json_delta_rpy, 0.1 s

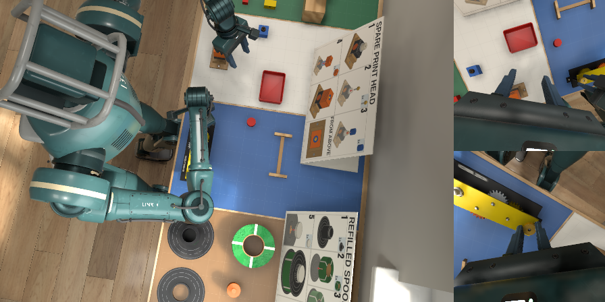R 287 102 64, 0 -1 -100, -65 76 -1, 24. L 379 290 175, 31 -17 -94, -49 -87 -1, 54. Base. Camera 424 -274 1368, -3 22 -98, 99 16 1

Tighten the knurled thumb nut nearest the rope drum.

{"right": {"position": {"x": -0.3, "y": 0.2, "z": -0.1}, "rotation": {"roll": 0.0, "pitch": -0.1, "yaw": -5.1}, "grip": 0.14}}
